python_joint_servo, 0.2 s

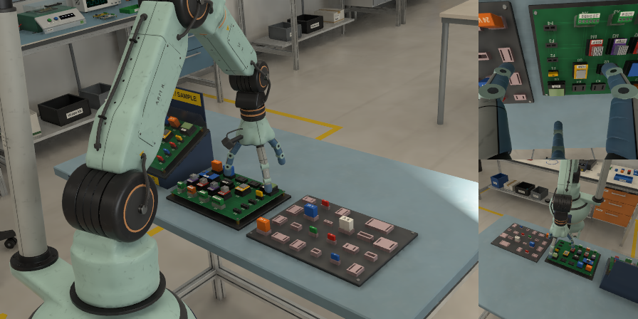R joints -16 28 102 -3 42 -39, 473 138 79, 2 0 -100, 53 84 1, 142, tips 0 -82 147, 70 41 147, -71 41 147. Torso joints 286. Base. Camera -464 -789 740, 62 66 -43, 69 -71 -9
arm.servo_j([-0.279, 0.494, 1.780, -0.058, 0.728, -0.687])
arm.gripper.move(0.142)
arm.move_thumb(0.000, -0.082, 0.147)
arm.move_index(0.070, 0.041, 0.147)
arm.move_middle(-0.071, 0.041, 0.147)
torso.move(0.286)
base.move(0.000, 0.000, 0.000)

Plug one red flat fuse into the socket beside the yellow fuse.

arm.servo_j([-0.267, 0.485, 1.774, -0.055, 0.743, -0.665])
arm.gripper.move(0.123)
arm.move_thumb(0.000, -0.069, 0.147)
arm.move_index(0.060, 0.035, 0.147)
arm.move_middle(-0.060, 0.035, 0.147)
